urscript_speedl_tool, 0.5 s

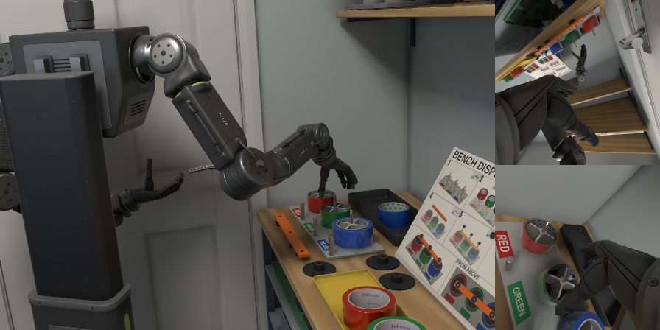R 207 497 1469, 0 100 0, 73 0 69, 81, tips 13 -16 101, 18 94 101, 4 95 103, -11 95 99, -23 93 82. L -256 403 1472, 46 -88 16, -88 -41 25, 81, tips 13 10 103, 18 -89 104, 3 -90 105, -11 -90 102, -24 -88 86. Base. Camera 607, -2 27 96, 100 7 0

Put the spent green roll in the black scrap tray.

speedl(in_tool([0.002, 0.000, 0.077, 0.00, 0.00, 0.00]), a=5) # right
rq_move(0) # right
set_thumb([0.000, 0.000, 0.000]) # right
set_index([0.000, 0.000, 0.000]) # right
set_middle([0.000, 0.000, 0.000]) # right
set_ring([0.000, 0.000, 0.000]) # right
set_little([0.000, 0.000, 0.000]) # right
speedl(in_tool([0.000, 0.000, 0.000, 0.00, 0.00, 0.00]), a=5) # left
rq_move(0) # left
set_thumb([0.000, 0.000, 0.000]) # left
set_index([0.000, 0.000, 0.000]) # left
set_middle([0.000, 0.000, 0.000]) # left
set_ring([0.000, 0.000, 0.000]) # left
set_little([0.000, 0.000, 0.000]) # left
set_base([0.000, 0.000, 0.000])
